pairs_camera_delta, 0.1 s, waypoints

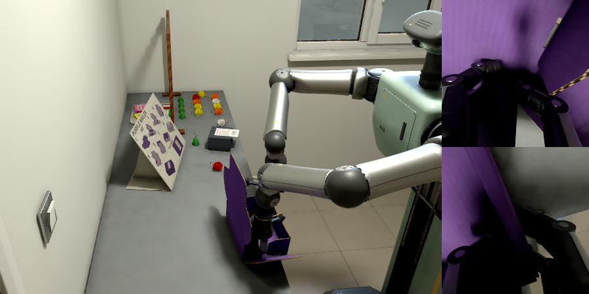R 163 238 1542, -12 81 57, 8 -57 82, 16, tips 0 -17 142, 23 10 147, 0 17 147, -23 -8 136. L 114 349 1345, -12 86 50, 46 50 -73, 0, tips 0 -1 141, 23 -24 145, 0 -16 146, -23 -20 146. Base. Camera 981, 1 -87 -49

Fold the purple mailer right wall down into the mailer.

R: position x=-2 y=-6 z=-6 rotation rx=-1.2 ry=+0.3 rz=-0.6 grip=-15 thumb thumb_x=+0 thumb_y=+1 thumb_z=+0 index index_x=+0 index_y=-4 index_z=-2 middle middle_x=+0 middle_y=-4 middle_z=+0 ring ring_x=+0 ring_y=+4 ring_z=-1 | L: position x=+4 y=+16 z=+2 rotation rx=-2.0 ry=+0.4 rz=-0.4 thumb thumb_x=+0 thumb_y=-9 thumb_z=-5 index index_x=+0 index_y=+5 index_z=+1 middle middle_x=+0 middle_y=+17 middle_z=-6 ring ring_x=+0 ring_y=+1 ring_z=+0 | base forward=+0 left=+0 turn_left=+0.0
